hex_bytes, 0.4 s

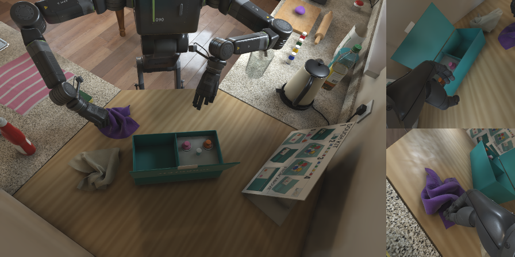R -280 973 599, 0 100 0, 99 1 -11, 0, tips 15 47 125, 24 49 125, 5 45 124, -10 40 61, -21 40 55. L 127 804 631, 0 100 -1, 35 1 94, 37, tips 14 -21 125, 24 -72 125, 6 -72 125, -10 -40 66, -22 -39 59. Base. Camera 988, 10 85 52, 99 -12 0

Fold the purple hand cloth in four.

7F78027DC800800800FFF80080080080080080080080080080280D7E37EF8127DD8008008008008008009EB800800800800800800800800800800800800800800800800800800
